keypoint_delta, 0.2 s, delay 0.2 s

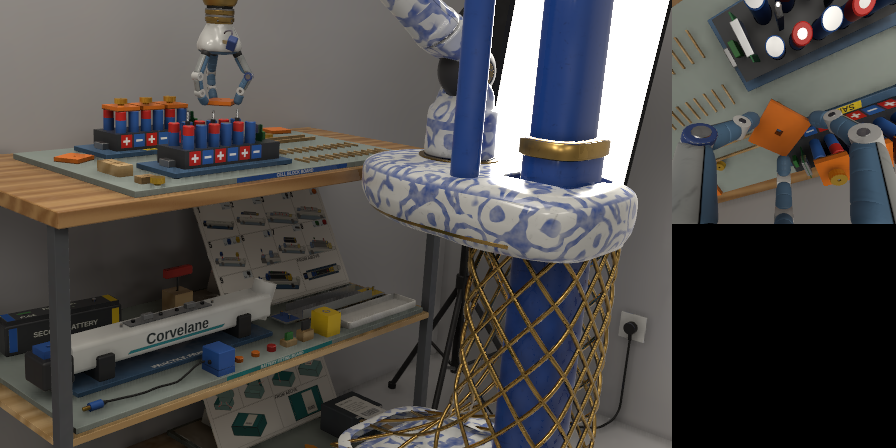R -233 194 1796, 0 100 1, -99 0 11, 64, tips 0 -40 146, 35 20 146, -35 20 146. Base. Camera 1186, 1 24 97, 100 -5 0

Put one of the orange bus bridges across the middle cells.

R501484415480499536520500462t500502499i494497500m505498499 B500500500
